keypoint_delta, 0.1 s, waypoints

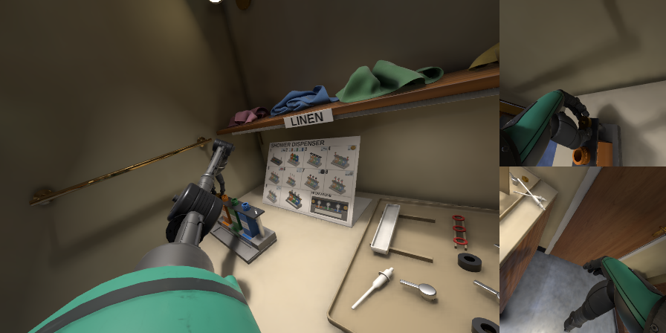R 371 347 -166, 0 100 0, 91 0 41, 96, tips 15 -12 123, 21 106 124, 4 106 125, -13 107 122, -28 104 102. L -222 295 748, 2 100 0, 94 -1 -33, 19, tips 15 -29 124, 23 -63 125, 6 -64 125, -10 -40 62, -21 -40 55. Base. Head 67 9. Camera 441, -8 27 96, 96 27 0

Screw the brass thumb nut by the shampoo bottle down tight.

R500500500499499501500499499 L500501500482499498518499501t501484496i499509498m500508497r500499496l500500497 B500500501 E497502
